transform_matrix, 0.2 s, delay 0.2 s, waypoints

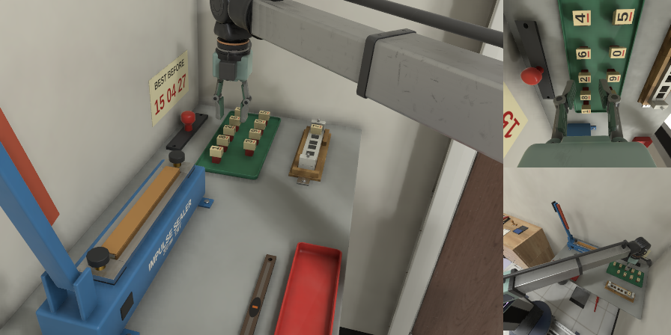R 672 714 922, 0 -1 -100, 4 -100 1, 40. Base. Camera -166 467 1345, 82 19 -54, 26 -97 4
matrix: 0.999 0.041 0.000 0.672 0.041 -0.999 -0.005 0.714 0.000 0.005 -1.000 0.922; gripper: 0.040
base: 0.000 0.000 0.000

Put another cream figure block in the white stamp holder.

matrix: 0.999 0.041 -0.001 0.671 0.041 -0.999 -0.002 0.720 -0.001 0.002 -1.000 0.911
base: 0.001 0.000 0.000
